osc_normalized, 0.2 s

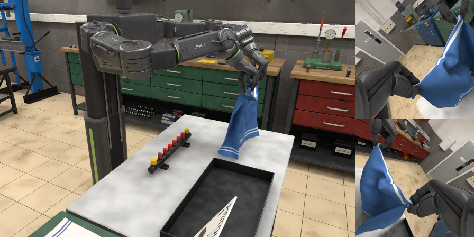R 608 -48 315, 5 2 -100, 87 49 5, 1, tips 12 29 105, 21 42 105, 6 43 106, -8 36 47, -18 35 43. L 603 165 302, 6 -1 -100, -94 33 -6, 0, tips 12 -30 105, 20 -40 105, 3 -39 106, -8 -36 47, -18 -35 43. Base. Camera 805 -994 603, -41 82 -40, 89 45 1

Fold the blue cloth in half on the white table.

[0.039, 0.148, 0.188, 0.010, -0.012, -0.177, 1.00, 0.000, 0.000, 0.000, 0.000, 0.000, 0.000, 0.000, 0.000, 0.000, 0.000, 0.000, 0.000, 0.000, 0.000, 0.000, 0.047, 0.161, 0.219, -0.008, -0.013, 0.050, 1.00, 0.000, 0.000, 0.000, 0.000, 0.000, 0.000, 0.000, 0.000, 0.000, 0.000, 0.000, 0.000, 0.000, 0.000, 0.000, 0.000, 0.000, 0.000]
